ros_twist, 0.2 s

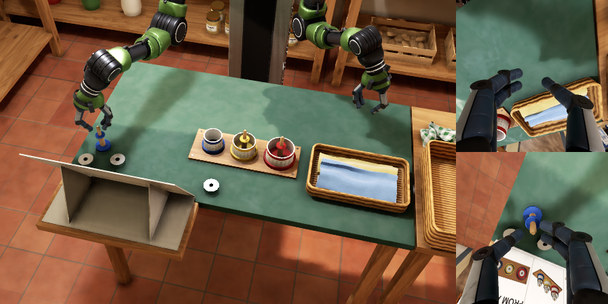R 621 -403 105, -1 0 -100, -58 82 1, 26, tips 0 -22 145, 12 21 146, -12 21 146. L 347 439 127, 0 0 -100, 50 86 0, 31, tips 0 25 145, 12 -23 146, -12 -23 147. Base. Camera 1524 223 1187, -63 -13 -76, -22 97 1

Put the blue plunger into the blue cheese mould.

right_twist: {linear: {x: 0.000, y: 0.002, z: -0.050}, angular: {x: 0.00, y: 0.00, z: 0.00}}
right_gripper: {position: 0.026}
right_thumb: {thumb_x: 0.000, thumb_y: 0.000, thumb_z: 0.000}
right_index: {index_x: 0.000, index_y: 0.000, index_z: 0.000}
right_middle: {middle_x: 0.000, middle_y: 0.000, middle_z: 0.000}
left_twist: {linear: {x: 0.000, y: 0.000, z: 0.000}, angular: {x: 0.00, y: 0.00, z: 0.00}}
left_gripper: {position: 0.031}
left_thumb: {thumb_x: 0.000, thumb_y: 0.000, thumb_z: 0.000}
left_index: {index_x: 0.000, index_y: 0.000, index_z: 0.000}
left_middle: {middle_x: 0.000, middle_y: 0.000, middle_z: 0.000}
cmd_vel: {linear: {x: 0.000, y: 0.000}, angular: {z: 0.00}}
